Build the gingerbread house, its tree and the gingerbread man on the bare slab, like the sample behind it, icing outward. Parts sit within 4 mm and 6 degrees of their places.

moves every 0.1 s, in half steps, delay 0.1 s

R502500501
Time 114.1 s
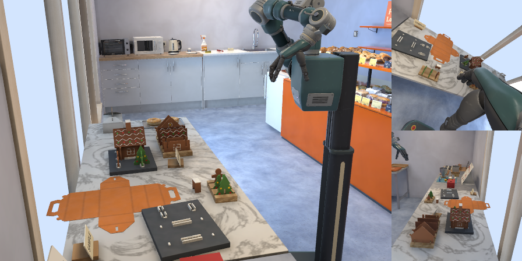C517 R588554587500600500400500503096t515488623i521606624m504606625r487607622l472604602e574493659

R496496507500496500500t500506501i500494501m500494500r500494500l500496502e503494511
R486492515502492501500t500511501i500489501m500488500r500488500l500491504e506482529
R471490529504484500500t500511501i500488501m500488500r500488500e504474551
R457494544507478500500t500512500i500488500m500488500r500488500e500472573
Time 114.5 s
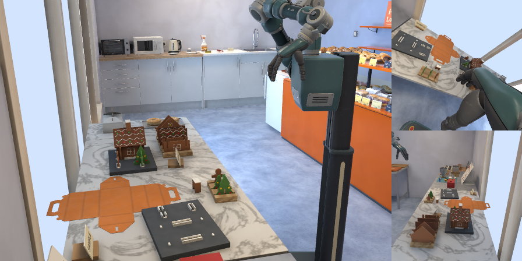C517 R584553590500600502400500496083t515498624i521595626m504596625r488596622l472597606e575490665

R443496555507472500500t500512500i500489500m500488500r500488500l500495503e501474592
R433498560506466501500t500512500i500489500m500488500r500488500l501490503e500480600
R430500565508464502500t500513500i500489500m500488500r500488500l501486503e478500601
R430504565510464503500t500511500i500488500m500488500r500488500l500484501e458522596
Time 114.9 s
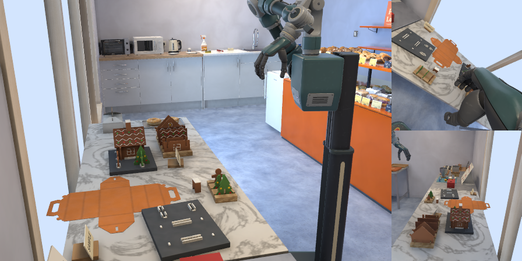C517 R572552601499600506403501476059t515510624i521583626m504583625r488583622l472589609e575486680

R429508562510464503500t500510500i500488500m500488500r500488500l500488500e450536594
R429512562510464503500t500509500i500487500m500488500r500488500l500489500e455544594
R431512563509464505500t500509500i500494500m500489500r500493500l500489500e453560593
R432514562509464505500t500510500i500494500m500495500r500495500l500495500
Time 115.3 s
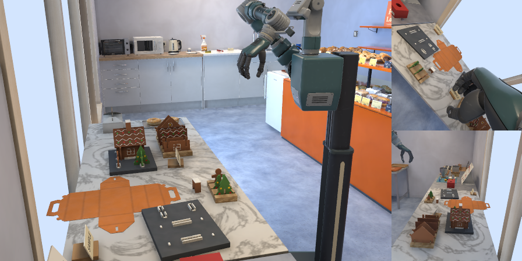C517 R556554615495599512413501451031t515522624i521568626m504569626r488569622l473573609e566493701

R429516562509464505500t500500499m500499500r500496500l500495500
R429518562509464505500t501508498i500492498m500497499
R432522562508464507500t500502500i500498500m500498500
R433524560508464507500t500506499i500497499m500498499
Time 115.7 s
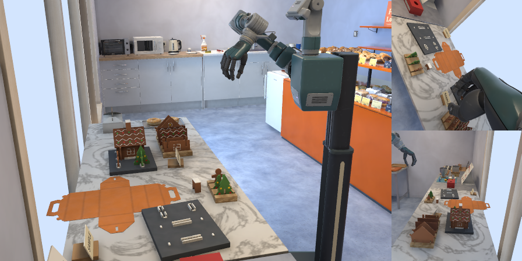C517 R541557629487598515429501430019t515529623i521562625m504564625r488564622l472566609e559507721

R432526562508464507500t501512497i500494499m500497499
R431528563505462508500t500499500i500501500m500501500e511566574
R431532563505462508500t500501500i499500500m500499500
R431534563505464508500t499493502i500505501m500502501
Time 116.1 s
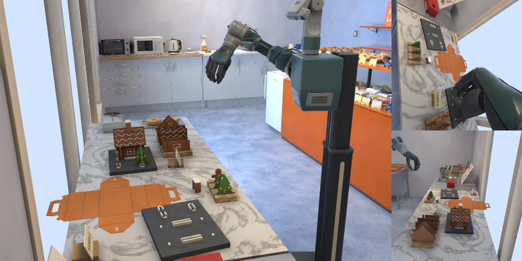C517 R525563643478597514450501413011t516535622i521559625m504562625r488564622l473566609e559522737

R432538562505464510500
R430542561504464509500
R432546562504464509500
R434552563504464509500
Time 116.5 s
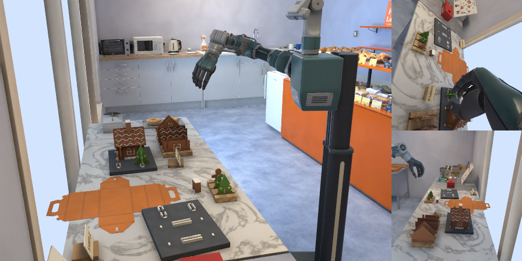C517 R509571657470595510474502403018t515531624i521563625m504563625r488564622l473566609e562536748

R436556559504464509500
R438562556501466510500
R442568554499468509500e506550513
R446572551500470507500e501544505
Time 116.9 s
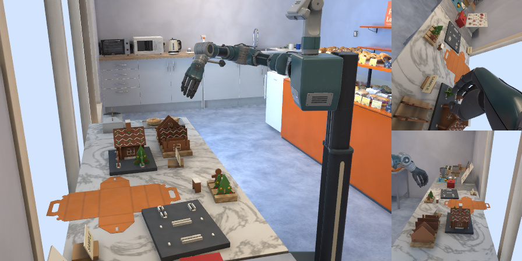C517 R495584670462592502499502400018t515530624i521563625m504564625r488564622l473566609e564548753

R450578547502474508500
R456586541500476507500
R463590534501478505500
R472594527501482505500
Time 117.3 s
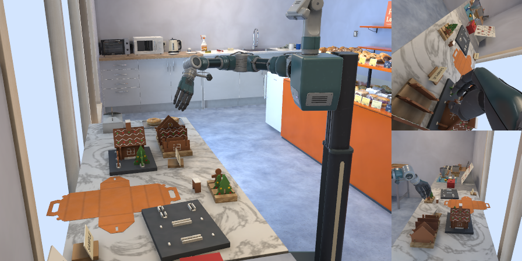C517 R484601680458591494518502402018t515530624i521563625m504564625r488564622l473566609e563558753

R479590520500486504500e493540489
R487584513501492503500
R493568508501496503500
R499554502
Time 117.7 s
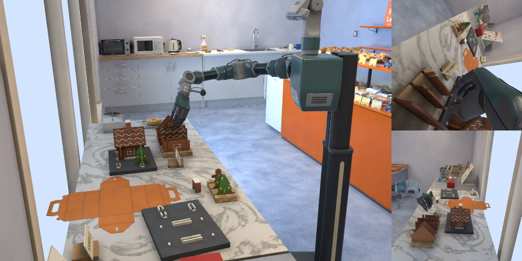C517 R479622684457590490526502404018t515530624i521563625m504564625r488564622l473566609e562569750

R500536500
R501526498
R501514498500498500500
R504506498
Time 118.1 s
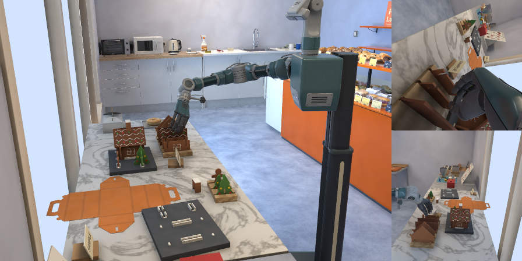C517 R478628684456589490527502404018t515530624i521563625m504564625r488564622l473566609e562573749

hold
hold
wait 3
R503496495
hold
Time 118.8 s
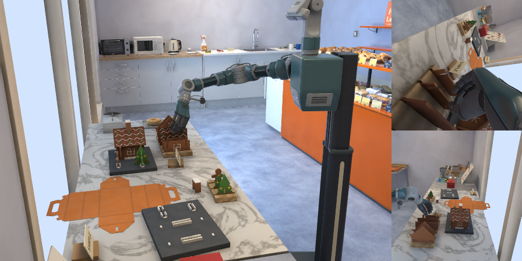C517 R479628684457589490527502404018t515530624i521563625m504564625r488564622l473566609e562573749

hold
hold
R498508496
R491518492
R487530490
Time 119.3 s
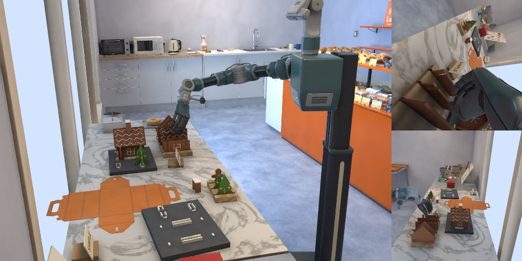C517 R478629684456589490527502404018t515530624i521563625m504564625r488564622l473566609e561573749

R487534490499502502500
R492538493
R499538497
R503532499502500501500e496510491
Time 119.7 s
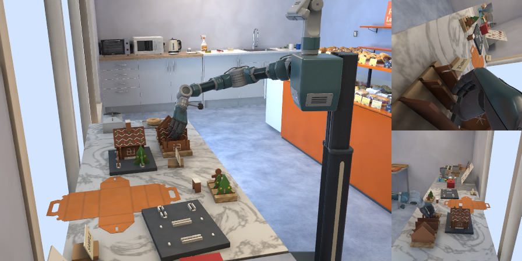C517 R475637682456589490527502404018t515530624i521563625m504564625r488564622l472566609e559578745

R504522498
R502510497
hold
hold
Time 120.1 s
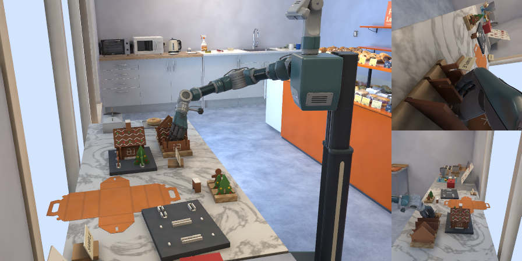C517 R475641682456589490527502404018t515530624i521563625m504564625r488564622l473566609e559579744

Rt500502500i500498500m500497500r500497500l500497500
Rt500504500i500496500m500495500r500495500l500495500
Ri500495500m500495500r500495500l500494500
Rt500503500i500495500m500495500r500494500l500494500
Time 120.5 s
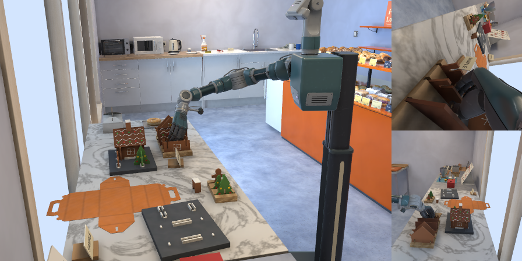C517 R475641682456589490527502404013t515533624i521560625m504560625r488560622l472562609e559579744

Rt500503500i500495500m500495500r500494500l500494500
Rt500503500i500495500m500495500r500494500l500494500
Rt500503501i500495500m500495500r500495500l500495500
Rt500500501m500498500r500496500
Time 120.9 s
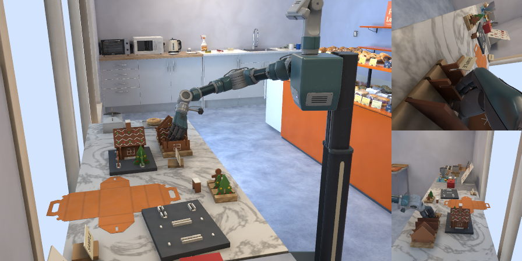C517 R475641682456589490527502404004t515536624i521555626m504555626r487553622l472555610e559579744

Rt501505498i500498499m500499499r500496500l500497500
Rt501511495i500496497m500499498
R501498498t501516494i499495497m500497498r500497499
R501488498t501514495r500498499
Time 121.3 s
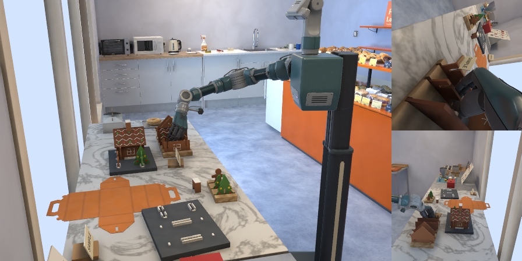C517 R475641682456589490527502404003t515536624i521554625m504553625r487551623l472552610e559579745

R502476497i499493498r501496498l500499500
R502466497
R502464497
R501468498r500497499
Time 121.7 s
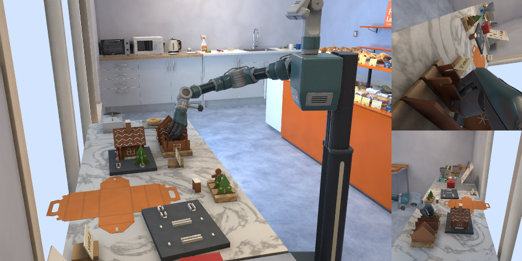C517 R475635682456589490527503404002t516537624i521555626m504552625r488549622l472551610e559576746

R503476499i500492497r500499499
R503484499
hold
hold
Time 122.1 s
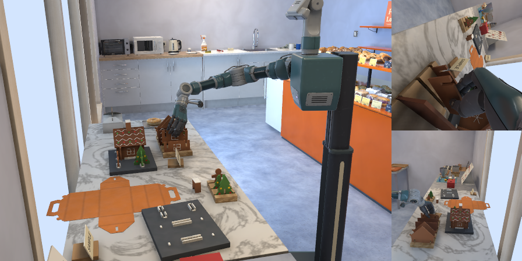C517 R475632682456589490527502404001t516537624i521555626m504552625r487550622l472551610e559575746

hold
R501484498
R501466498
R502442497e497472505
R502428497e497466505
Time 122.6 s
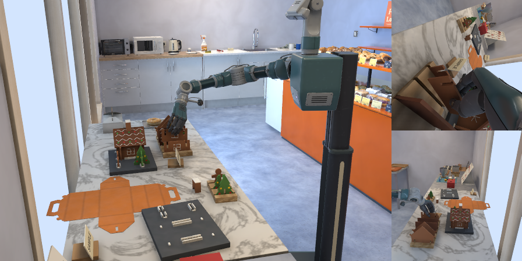C517 R475628682456589490527502404001t516537624i521555626m504552625r487550621l472551610e559572747

R502424497t499512496e497464505
R502434497
R501450498
R501464498
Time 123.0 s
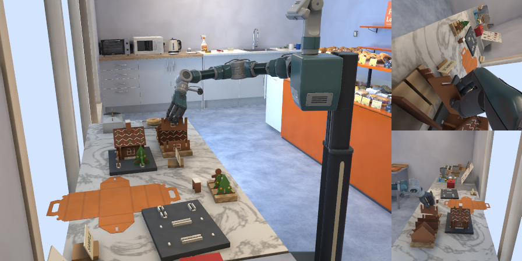C517 R475613682456589490527503404002t516537624i521554626m504553625r487550622l472551610e559565748

R503482499
hold
hold
hold
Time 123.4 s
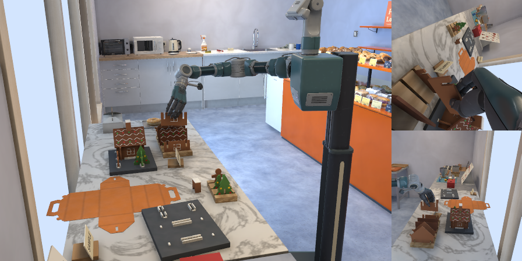C517 R475610682456589490527502404002t516537624i521554626m504553625r487550622l472551610e559565748

R502498497
hold
B501505502
B503514506
B506525510
B508535514
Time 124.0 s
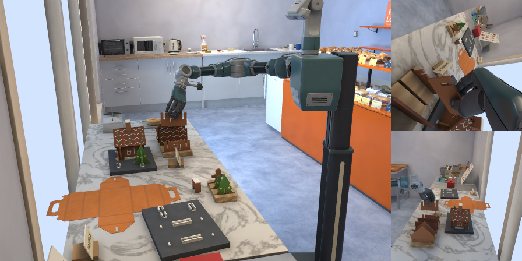C517 R475610680456589489527502404002t516537624i521554626m504553625r487550622l472551610e558565745

B509544517
B510551520
Ri499491496 B512557522
B513562524
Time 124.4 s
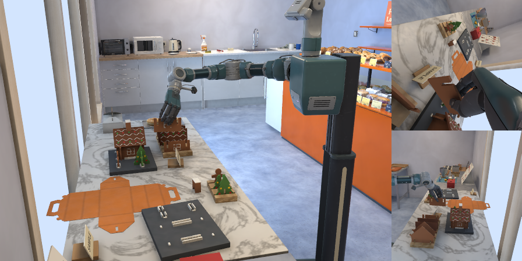C517 R469610653457589488532502405002t516537624i521554626m504553625r487550622l472551610e549565724

B513566526
B513567527
B513567527
B513566526
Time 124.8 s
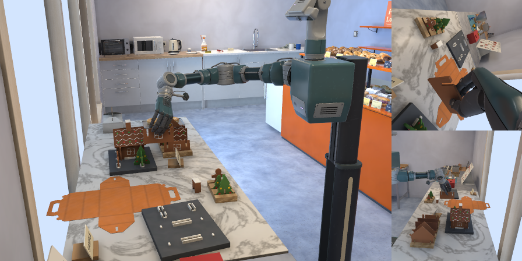C517 R463610613458589484539503408001t515537624i521554625m504552625r487550622l472551610e537565690

B513563525
Rt498513496 B512559523
B511553521
B510546518
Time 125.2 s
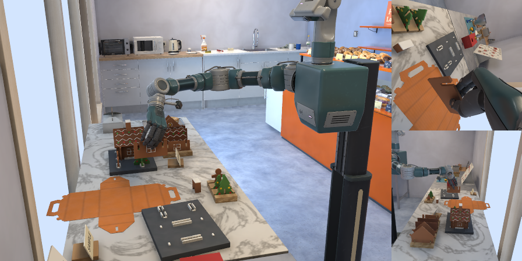C517 R460610573459589481546503411001t515537624i521554625m504552625r487550622l472551610e529565655

B508537515
B506528511
B504518507
B502508503
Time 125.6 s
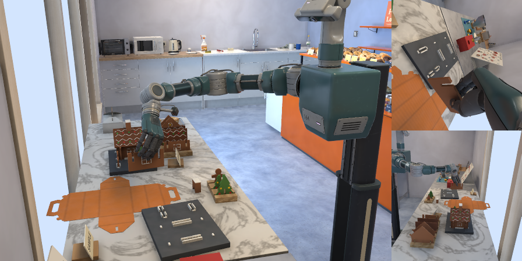C517 R460610547460589479550503414001t515537624i521554625m504553625r487550622l472551610e525565632

hold
hold
R510492487 B500500500
R520486468
